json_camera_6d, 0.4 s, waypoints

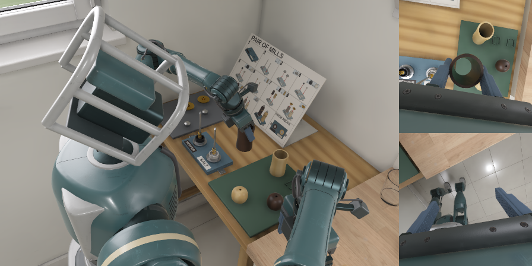R 194 235 728, -2 75 66, 32 63 -71, 110. L 149 -4 1186, 38 57 73, 43 60 -68, 52. Base. Camera 977, 2 -75 -66
{"right": {"position": [0.194, 0.235, 0.728], "rotation": [0.948, -0.198, 0.249, 0.318, 0.628, -0.711], "gripper": 0.110}, "left": {"position": [0.149, -0.004, 1.186], "rotation": [0.822, -0.569, 0.018, 0.427, 0.596, -0.680], "gripper": 0.052}, "base": [0.000, 0.000, 0.000]}

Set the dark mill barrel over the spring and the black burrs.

{"right": {"position": [0.193, 0.235, 0.728], "rotation": [0.948, -0.198, 0.249, 0.318, 0.627, -0.711], "gripper": 0.110}, "left": {"position": [0.099, -0.085, 1.183], "rotation": [0.791, -0.608, 0.063, 0.495, 0.577, -0.650], "gripper": 0.042}, "base": [0.000, 0.000, 0.000]}
